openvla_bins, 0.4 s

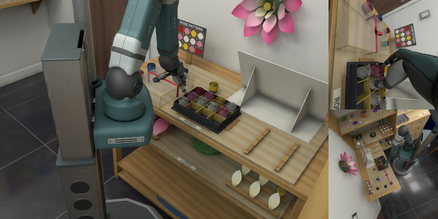R 91 -98 1375, 42 73 54, 1 -60 80, 32, tips 15 15 124, 15 79 125, 6 44 74. Base. Camera 859, 5 -80 -59

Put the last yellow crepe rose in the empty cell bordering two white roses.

128 123 124 128 128 128 85 128 128 128 128 128 128 128 128 128 128 128 128
